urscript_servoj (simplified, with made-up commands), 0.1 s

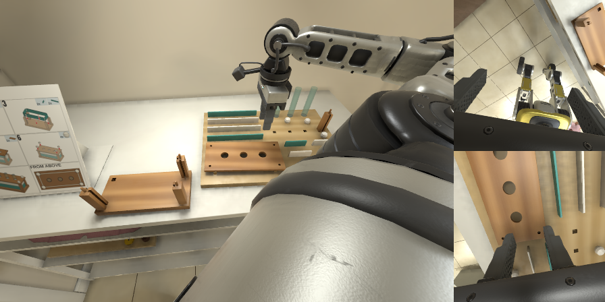R joints 100 104 -98 123 -91 93 -26, 276 -443 1008, 0 1 -100, 70 -71 0, 38. L joints 144 40 -112 101 132 -98 56, 365 171 1254, 0 0 -100, 0 -100 0, 110. Torso joints 462. Base. Head -49 48. Camera 91 -60 1333, 44 -51 -74, -76 -65 0
right: servoj([1.7509, 1.8223, -1.7177, 2.1399, -1.5884, 1.6149, -0.4604])
right: rq_move(166)
left: servoj([2.5215, 0.6950, -1.9502, 1.7619, 2.3091, -1.7153, 0.9829])
left: rq_move(0)
set_torso([0.462])
set_base([0.000, 0.000, 0.0000])
set_head([-0.8582, 0.8396])

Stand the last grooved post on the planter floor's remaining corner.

right: servoj([1.7929, 1.9433, -1.7329, 2.0324, -1.6213, 1.6503, -0.6786])
left: servoj([2.5212, 0.6947, -1.9506, 1.7630, 2.3081, -1.7144, 0.9831])
